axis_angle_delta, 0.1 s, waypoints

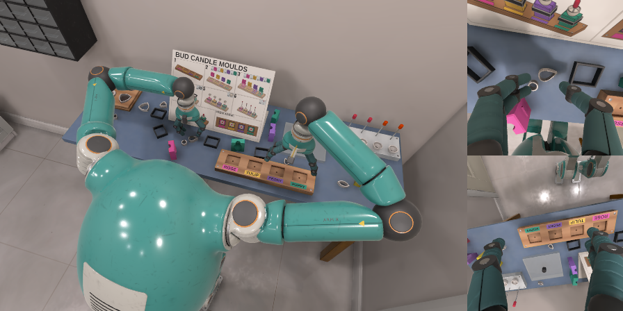R 332 -280 211, 0 0 -100, 0 100 0, 126, tips 0 -75 146, 12 74 147, -12 74 147. L 414 134 57, 0 0 -100, 21 -98 0, 44, tips 0 31 145, 12 -30 147, -12 -30 147. Base. Camera -162 -281 929, 52 20 -83, 40 -92 3

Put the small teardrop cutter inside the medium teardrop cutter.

right position: 0.0 0.1 -0.1
left position: 0.1 0.0 -0.1; rotation: 0.03 0.01 -1.00 15.2; gripper: 4.4; thumb: 0.0 0.0 0.0; index: 0.0 0.0 0.0; middle: 0.0 0.0 0.0
base: 0.0 0.0 0.0
